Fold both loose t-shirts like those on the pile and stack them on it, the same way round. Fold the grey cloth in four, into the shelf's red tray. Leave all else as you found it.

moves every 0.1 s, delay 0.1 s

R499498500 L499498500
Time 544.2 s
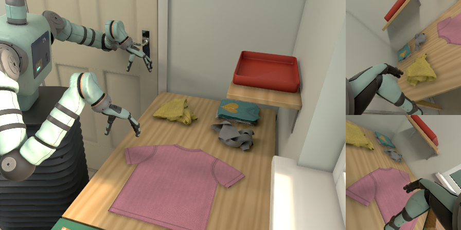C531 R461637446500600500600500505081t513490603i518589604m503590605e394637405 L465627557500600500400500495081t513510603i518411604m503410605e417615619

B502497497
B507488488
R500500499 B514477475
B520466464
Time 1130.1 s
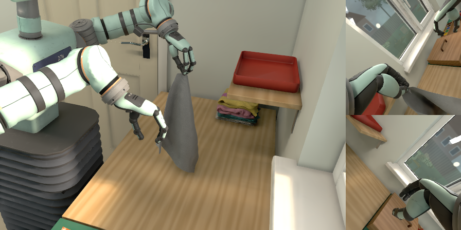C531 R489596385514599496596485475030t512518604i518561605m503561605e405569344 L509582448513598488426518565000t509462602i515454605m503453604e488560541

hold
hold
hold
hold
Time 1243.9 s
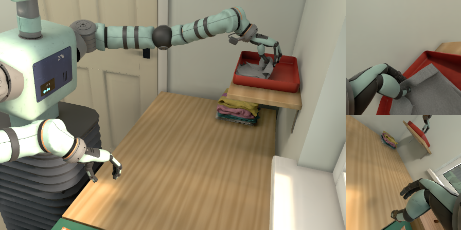C531 R456640398510599503595490530040t512513605i518566606m503566605e380578339 L587590485533594490411535529000t514465603i519453605m504453604e492582532

L508509497499500496500
L504505498499500497500
hold
hold
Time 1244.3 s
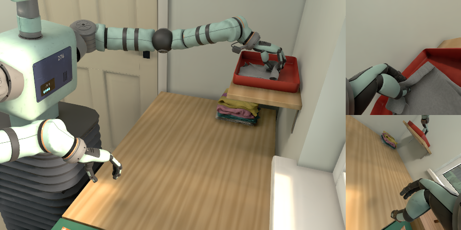C531 R456640398510599503595490530040t512513605i518566606m503566605e380578339 L591594483539591488413541528000t514465603i519453605m504453604e492584530

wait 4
L498499501
hold
hold
L500499501
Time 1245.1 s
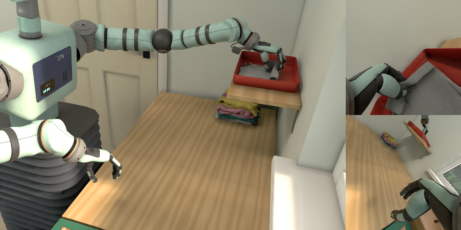C531 R456640398510599503595490530040t512513605i518566606m503566605e380578339 L591594483539591488413541528000t514465603i519453605m504453604e492584530

L500499501499500498500t500494498i499506498m500502500
L500498500t499501500i499500499m500499500
L500498501499500498500t499506501i499497500m499497501
L500497500499500497500t499510501i499493500m499494500
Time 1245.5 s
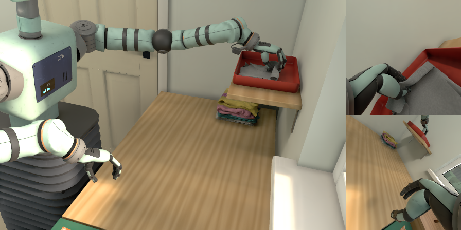C531 R456640398510599503595490530040t512513605i518566606m503566605e380578339 L592594483541590487414543527000t514466603i518453605m504452605e492585530

L500497500t499508501i500495500m500497500
L500498500499500498500t500508500i500493500m500494500
L500498501499500497500t500505500
L501498501
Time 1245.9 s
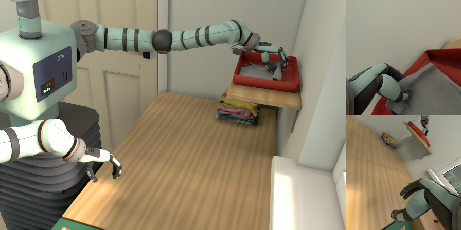C531 R456640398510599503595490530040t512513605i518566606m503566605e380578339 L593593483544589486415546527014t512474604i518447605m503447605e492585530

L503498499499500498500
L504498498499500497500
L504498499
L503498500500500498500
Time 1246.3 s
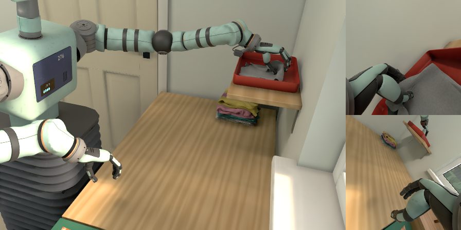C531 R456640398510599503595490530040t512513605i518566606m503566605e380578339 L595593482547587485417549526021t512478604i518444605m503444605e492585529

L503498499499500497500
L503499499
L503498499499500498500
L503498499499500497500
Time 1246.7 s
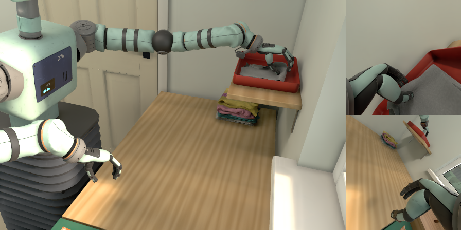C531 R456640398510599503595490530040t512513605i518566606m503566605e380578339 L597593481549586484418552526021t512478604i518444605m503444605e492584526

L503499500
L501499500500500499500
hold
hold
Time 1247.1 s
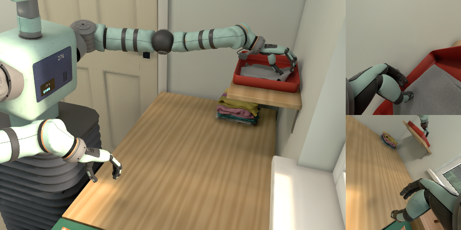C531 R456640398510599503595490530040t512513605i518566606m503566605e380578339 L599593481552584484420554526021t512478604i518444605m503444605e492583524

L498498502
hold
L497493502
L494483502
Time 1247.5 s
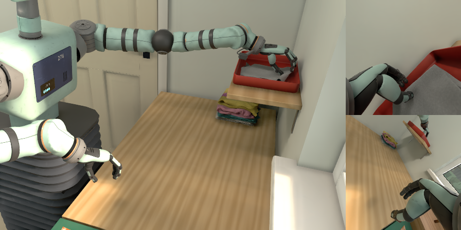C531 R456640398510599503595490530040t512513605i518566606m503566605e380578339 L599593481552584484420554526021t512478604i518444605m503444605e492583524

L493477502500500501500
L492475503
L487475505500500502500
L480476508501500502500
